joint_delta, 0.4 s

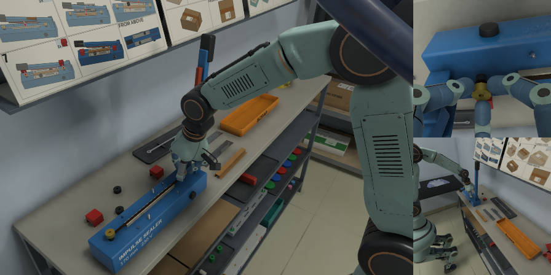R joints -1 6 112 -5 35 -46, 473 -4 931, 29 -5 -96, 61 78 15, 18, tips 0 -18 145, 16 5 144, -14 9 144. Torso joints 165. Base. Camera 51 494 1489, 47 -68 -57, -82 -58 1

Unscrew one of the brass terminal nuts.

R444519457355594982505t500497501i502504501m497502501 B500500500
